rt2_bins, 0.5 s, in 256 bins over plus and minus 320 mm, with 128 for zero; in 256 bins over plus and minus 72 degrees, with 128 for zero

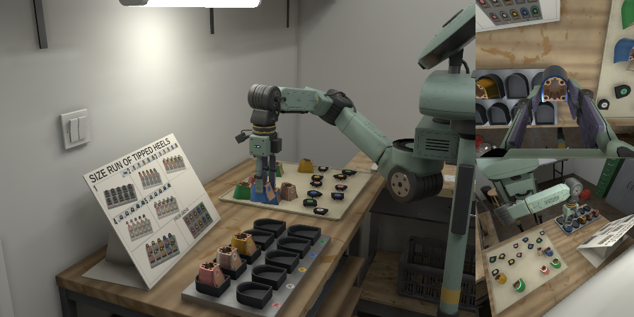R 606 177 996, 2 -1 -100, -2 -100 1, 45. Base. Camera 83 1337 1451, 44 -85 -29, -89 -46 -2

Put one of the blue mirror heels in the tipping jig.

0 116 168 119 128 130 130 184 128 128 128
